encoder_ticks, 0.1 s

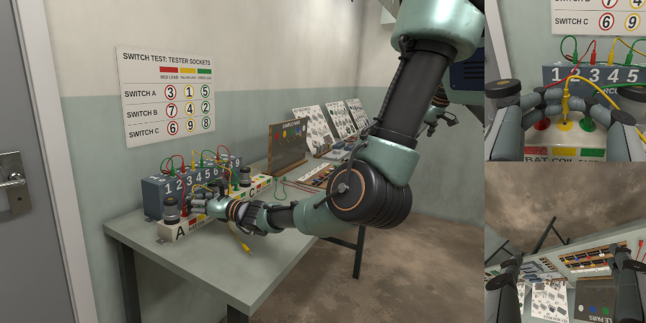R joints -3 11 138 1 -110 -92, 428 -293 223, 42 -15 -89, -6 98 -19, 126, tips 0 -75 146, 12 74 147, -12 74 147. L joints -7 21 70 69 34 47, 537 519 89, 86 52 -1, 52 -86 -3, 5, tips 0 12 130, 12 -10 131, -12 -10 131. Torso joints 822. Base. Camera -226 696 420, 88 -39 -28, -40 -91 1
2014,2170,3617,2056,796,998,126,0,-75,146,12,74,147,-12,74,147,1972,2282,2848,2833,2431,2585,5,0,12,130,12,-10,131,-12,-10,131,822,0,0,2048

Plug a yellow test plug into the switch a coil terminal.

2015,2167,3617,2053,795,995,126,0,-75,146,12,74,147,-12,74,147,1980,2277,2826,2808,2435,2609,0,0,-4,119,12,4,123,-12,4,123,822,0,0,2048
